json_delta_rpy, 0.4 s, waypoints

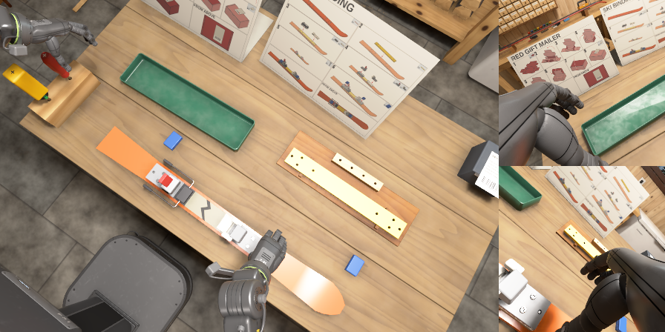R 487 -326 153, 0 0 -100, 100 1 0, 76, tips 13 -5 104, 17 83 105, 3 84 105, -10 83 103, -23 82 89. L 601 285 263, -1 -33 -94, -100 0 1, 72, tips 13 3 104, 18 -82 105, 4 -82 105, -10 -82 102, -23 -82 89. Base. Camera 469 -286 972, 20 12 -97, 58 -81 2

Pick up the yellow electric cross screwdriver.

{"right": {"position": {"x": 0.0, "y": 1.0, "z": 0.4}, "rotation": {"roll": -0.1, "pitch": 0.0, "yaw": 0.0}, "thumb": {"thumb_x": 0.1, "thumb_y": -0.6, "thumb_z": 0.1}, "ring": {"ring_x": 0.1, "ring_y": -0.2, "ring_z": -0.2}, "little": {"little_x": -0.1, "little_y": 0.6, "little_z": 0.1}}, "left": {"position": {"x": -85.0, "y": 160.0, "z": 10.0}, "rotation": {"roll": -31.2, "pitch": -0.5, "yaw": -0.8}, "thumb": {"thumb_x": 0.1, "thumb_y": 0.5, "thumb_z": 0.0}, "ring": {"ring_x": 0.0, "ring_y": -0.2, "ring_z": 0.0}, "little": {"little_x": 0.1, "little_y": -0.3, "little_z": 0.4}}}
